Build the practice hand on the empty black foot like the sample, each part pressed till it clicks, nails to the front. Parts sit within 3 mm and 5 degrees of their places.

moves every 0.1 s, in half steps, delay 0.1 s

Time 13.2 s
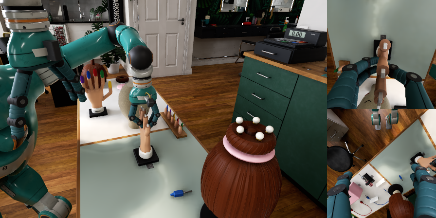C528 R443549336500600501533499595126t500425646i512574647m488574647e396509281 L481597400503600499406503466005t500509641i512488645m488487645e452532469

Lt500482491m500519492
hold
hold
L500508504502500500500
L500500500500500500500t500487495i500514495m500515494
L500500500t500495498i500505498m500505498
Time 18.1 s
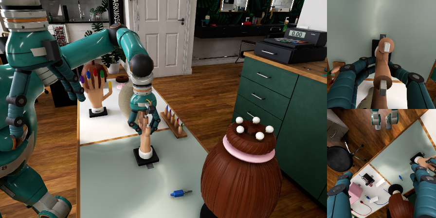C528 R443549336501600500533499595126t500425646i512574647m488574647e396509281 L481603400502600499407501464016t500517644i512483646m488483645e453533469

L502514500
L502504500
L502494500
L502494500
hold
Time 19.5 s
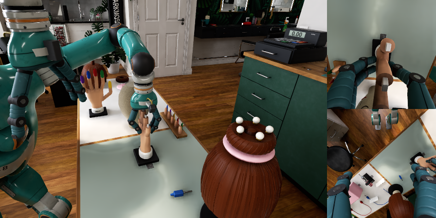C528 R444549336500600500533499595126t500425646i512574647m488574647e396509281 L481602400500600500407500463023t500521646i512480646m488481646e453533469

hold
L500498500t500504500i500497500m500496500
L500480500t500504500i500496500m500496500
L500456500m500496500
L498432500t500502500e488472499
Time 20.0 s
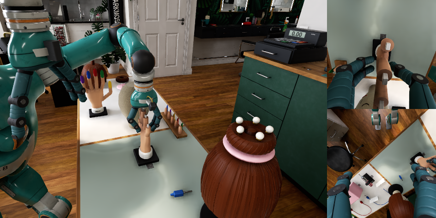C528 R444549336500600500533499595126t500425646i512574647m488574647e396509281 L481595400500600500407500463034t500526645i512475646m488475646e452532469

L500414500
L501412504
L506424513
L518448531
L532474550
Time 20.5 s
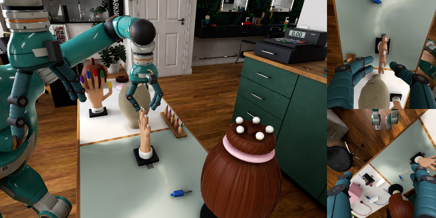C528 R444549336500600501533499595126t500425646i512574647m488574647e396509281 L483577403500600500407500463035t500527645i512474646m488474646e449526470

L544504566500502500500
L551528573e488516531
L551544573
L550552569
L550558569
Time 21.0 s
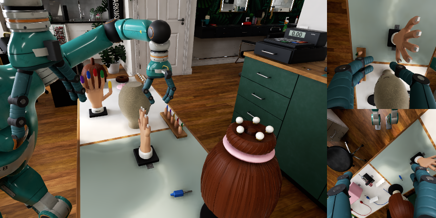C528 R444549336500600501533499595126t500425646i512574647m488574647e396509281 L496584422500600500407500464035t500527645i512474646m488474646e446531478

L548558570
L541556572
L537556573502502498500
L529554574
L521550571e487514521
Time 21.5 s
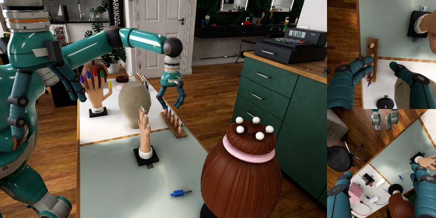C528 R444549336500600501533499595126t500425646i512574647m488574647e396509281 L507600441500600500406500465035t500527645i512474646m488474646e445538483

L514546568e485510520
L506542561e485512520
L501536555500500500500e488508517
L501526540e490506513
L499514522
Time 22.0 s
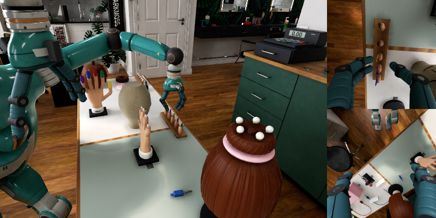C528 R444549336500600501533499595126t500425646i512574647m488574647e396509281 L509610457500600500406500465035t500527645i512474646m488474646e442541488

hold
hold
hold
L500486480
L499470456500502500500
L496456433
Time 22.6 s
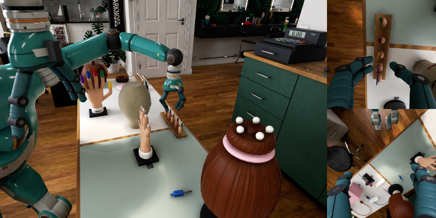C528 R444549336500600500533499595126t500425646i512574647m488574647e396509281 L509609455500600500406500465035t500527645i512474646m488474646e442540487

L490446420500502500500
L480440415500502500500
L472440416500502500500
L462440419500502502500e507472477
L455440422500504502500
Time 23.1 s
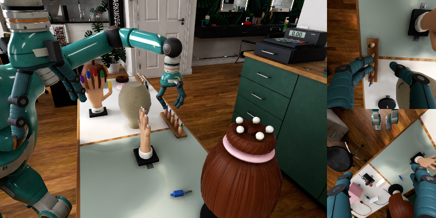C528 R444549336500600500533499595126t500425646i512574647m488574647e396509281 L504594433501600500406501467035t500527645i512474646m488474646e446535480

L451440425
L448442429
L447444427498502502500
L447450425498504502500e506470468
L449470425
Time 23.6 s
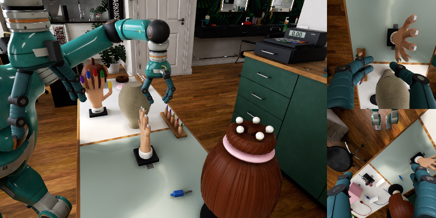C528 R444549336500600500533499595126t500425646i512574647m488574647e396509281 L490578413500600500405500469035t500527645i512474646m488474646e447528473

L452494430500502500500
L468520450
L485542474
L497568492t500497500i500503500m500503500
L500582498t500499500i500501500m500501500e510522503
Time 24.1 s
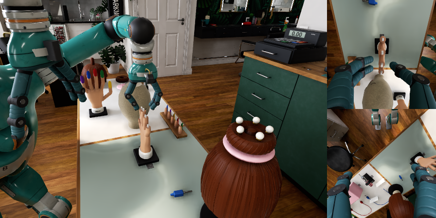C528 R444549336500600500533499595126t500425646i512574647m488574647e396509281 L481582400500600500404500471035t500527645i512474646m488474646e450528468

L500578500t500496499i500504499m500503499e508518503
L500568500t500501500i500499500m500499500
L500556502t500501501
L502544502m500499501
L502526500
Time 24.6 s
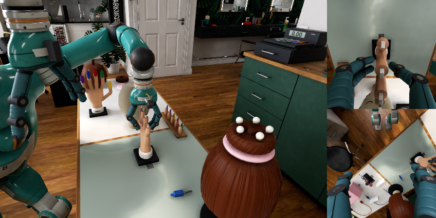C528 R444549336500600500533499595126t500425646i512574647m488574647e396509281 L481600400500600500404500471033t500525645i512476646m488475646e453533469

hold
hold
Lt500495500i500503501m500504500
Li500504501m500505500
Lt500494500i500505500m500505500
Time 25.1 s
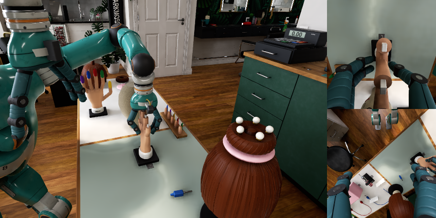C528 R444549336500600500533499595126t500425646i512574647m488574647e396509281 L481603400500600500404500471027t500522646i512477647m488478647e453533469

Lt500495500i500506500m500505500
Lt500495500i500506500m500505500
Lt500500499i500506500m500505500
Lt500500499i500501499m500505500
Lt500492497i500506497m500504498
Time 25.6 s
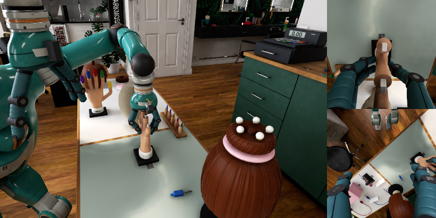C528 R444549336500600500533499595126t500425646i512574647m488574647e396509281 L482602400500600500404500471020t500520646i512482647m488484647e453533469

Lt500479492i500515494m500512495
L498500500t500469485i500523491m500520491
Lt500468483i500525489m500523489
L500498500500494500500i500526489
L500496500500488500500
L500494500500488500500
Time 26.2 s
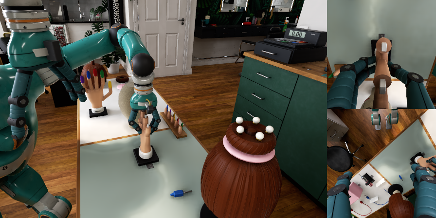C528 R444549336500600500533499595126t500425646i512574647m488574647e396509281 L481603400500600500405500468016t500517645i512483647m488484646e453533469

L500494500500488500500i500525489
L500494500500490500500
hold
hold
L500490500500504500500
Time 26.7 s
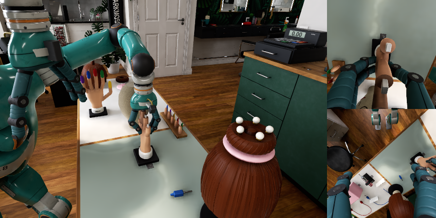C528 R444549336500600500533499595126t500425646i512574647m488574647e396509281 L481602400500600500407500462016t500517645i512483647m488484646e453533469

L500486500500510500500
L500484500
L498480500
L498476500
L498478500500500500500
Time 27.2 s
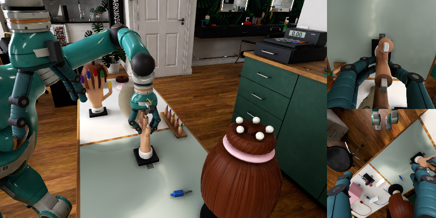C528 R444549336500600500533499595126t500425646i512574647m488574647e396509281 L481600400500600500406500466016t500517645i512483647m488484646e452532469

hold
L500500500
hold
hold
hold
hold
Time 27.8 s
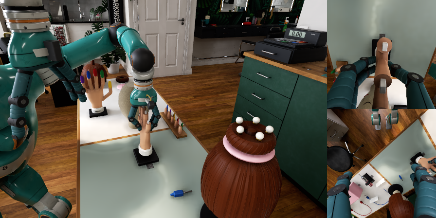C528 R444549336500600500533499595126t500425646i512574647m488574647e396509281 L481599400500600500406500467016t500517645i512483647m488484646e452532469

L500502502498498500500
L500504502498496500500
L500506502
L500506500
L498504500
hold
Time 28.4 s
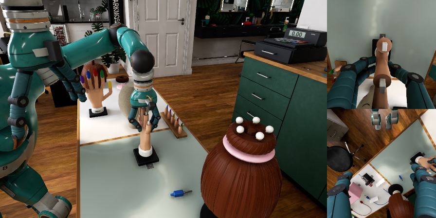C528 R444549336500600500533499595126t500425646i512574647m488574647e396509281 L481600400500600499406500465016t500517645i512483647m488484646e452533469

hold
hold
L500506500
L500514500
L500520500
L500522500e500500500
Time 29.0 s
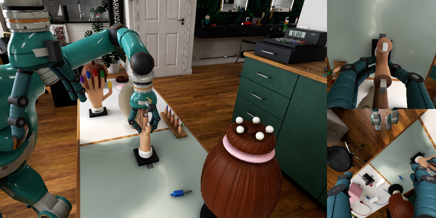C528 R444549336500600500533499595126t500425646i512574647m488574647e396509281 L481602400501600499406500465016t500517645i512483647m488484646e453534469

L500528502
L500534502
L500534502
hold
hold
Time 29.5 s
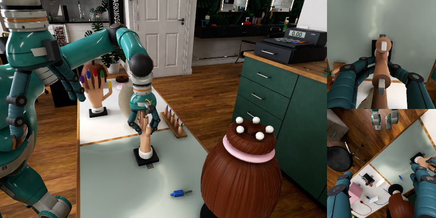C528 R443549336501600500533499595126t500425646i512574647m488574647e396509281 L481603400502600499406501465016t500516644i512482646m488484646e452533469

L501522504
L501510504
L500500502
L500494502
L500492502
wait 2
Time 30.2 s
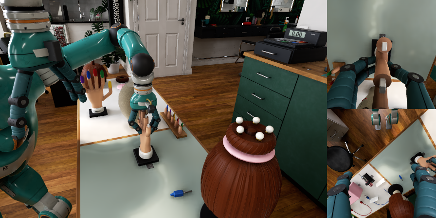C528 R444549336500600501533499595126t500425646i512574647m488574647e396509281 L481603400500600499406500465016t500517645i512482647m488484646e452533469

L500494502t500484493i500513495m500512495
Lt500501500i500501500m500501500
Lt500501500i500499500m500499500
Lt500502500i500497500m500497500
Lt500503500i500497500m500496500
Li500497500
Lt500503500
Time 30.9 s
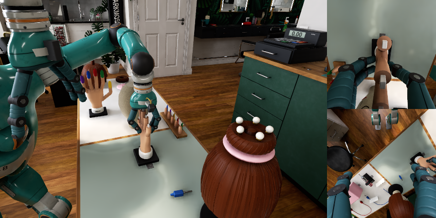C528 R444549336500600500533499595126t500425646i512574647m488574647e396509281 L481602400500600499406500465024t500521645i512479647m488480646e452533470

Lt500502500m500498500
Lt500502500
hold
L500490500t500504500i500497500m500496500
L500470500
L500442500
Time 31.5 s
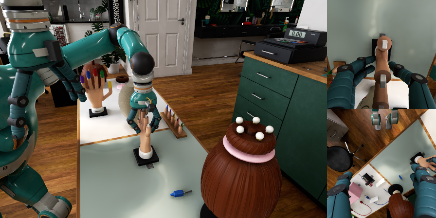C528 R444549336500600500533499595126t500425646i512574647m488574647e396509281 L481600400500600499406500465032t500525645i512476647m488476646e452532470

L500420500
L502412502e486468498
L503416506
L512434520
L527462542
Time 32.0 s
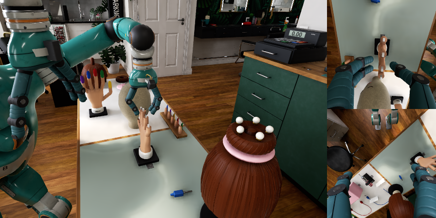C528 R444549336500600501533499595126t500425646i512574647m488574647e396509281 L482578402501600499406500465035t500527645i512474647m488474646e449526470

L539492559
L548518570
L551536573
L552550571e491520527
L550556569
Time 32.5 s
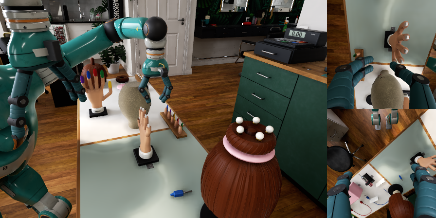C528 R444549336500600501533499595126t500425646i512574647m488574647e396509281 L493581418500600499406500465035t500527645i512474647m488474646e446531478

L548556568
L546558570
L541558572
L533556573
L525552574
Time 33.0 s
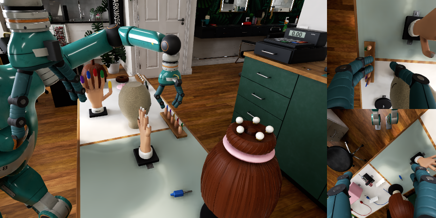C528 R444549336500600501533499595126t500425646i512574647m488574647e396509281 L506597437500600499406499465035t500527645i512474647m488474646e445537483

L515548570
L510546566
L505540557502500500500
L500532546e489500511
L500522532e489498509
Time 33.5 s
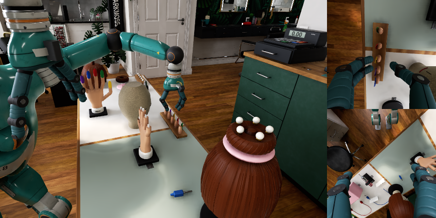C528 R444549336500600501533499595126t500425646i512574647m488574647e396509281 L509609455499600500406499465035t500527645i512474647m488474646e442541487

L500508514
hold
hold
L500516496500504498500t500498500i500503500m500502500
L503532494500506498500t500492498i500507498m500506499
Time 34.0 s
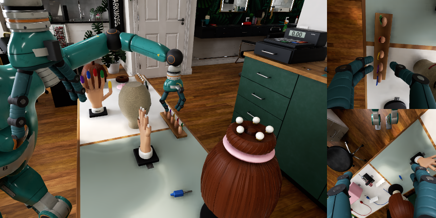C528 R444549336500600501533499595126t500425646i512574647m488574647e396509281 L509611458500600500406500465035t500527645i512474647m488474646e441541488

L502538496t500499500i500502500m500501500
L500540498500502500500t500493499i500506499m500505499
L500538500t500499501i500501501m500502501
L500532500t500495499i500505499m500505499
L500518500t500501501i500499501m500500501
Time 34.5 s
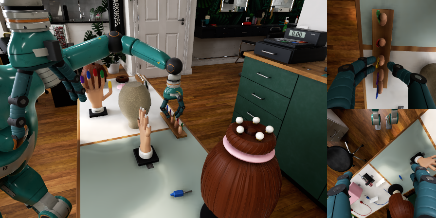C528 R444549336500600500533499595126t500425646i512574647m488574647e396509281 L509622457500600500405500468023t500521645i512480646m488479646e443544487

Li500499500
hold
Lt500496500i500504500m500504500
Lt500495500i500505500m500506500
Lt500495500i500505500m500506500
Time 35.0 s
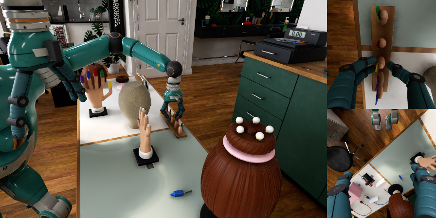C528 R444549336500600500533499595126t500425646i512574647m488574647e396509281 L509623457500600500405500468018t500518645i512483647m488482647e443544487

Lt500495500i500505500m500506500
Lt500497499i500502499m500503499
Lt500490496i500508497m500507497
Lt500484493i500513495m500511495
Lt500484492i500515494m500512495
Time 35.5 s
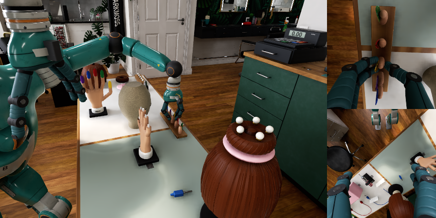C528 R444549336500600500533499595126t500425646i512574647m488574647e396509281 L509623457500600500405500468007t500512644i512485646m488490645e443544487

L500498500t500487494m500508497
L500482500t500489495m500503499
L500462498
L501446494
L498436488
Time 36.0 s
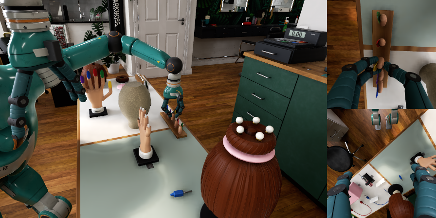C528 R444549336500600500533499595126t500425646i512574647m488574647e396509281 L509616456500600500405500468005t500511644i512485646m488493644e442542487

L492436465
L483438439
L471440428e501474488
L457442426
L444442431
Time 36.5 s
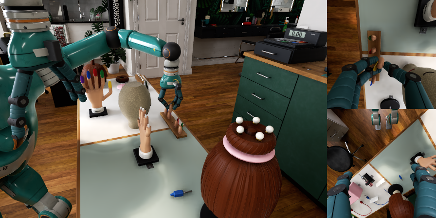C528 R444549336500600500533499595126t500425646i512574647m488574647e396509281 L503599441501600500405501468005t500511644i512485646m488493644e442537486

L435444438m500502500
L433442441i500516494
L430444445500498502500t500487494i500518493m500504499
L430444445t500488495i500516494m500503499
L432448447i500517493
